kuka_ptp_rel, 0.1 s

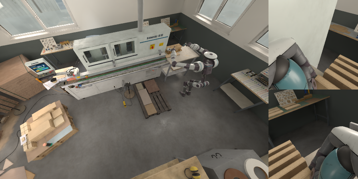R joints 116 26 -75 72 40 -66 111, 1064 -89 1027, 47 46 -75, 68 -73 -2, 0, tips 29 54 100, 25 63 155, 8 55 93. L joints 101 45 -55 79 30 -61 102, 1040 373 1021, 62 -34 -71, -57 -82 -11, 0, tips 30 -55 100, 25 -67 156, 9 -55 93. Torso joints 354. Base. Camera -1006 1931 2645, 53 -12 -84, -27 -96 -4

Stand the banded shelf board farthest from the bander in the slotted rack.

R: PTP_REL {A1 -0.28, A2 0.16, A3 0.06, A4 -0.28, A5 -0.04, A6 0.45, A7 -0.26}
L: PTP_REL {A1 -0.23, A2 -0.03, A3 0.03, A4 -0.39, A5 -0.06, A6 0.45, A7 -0.12}
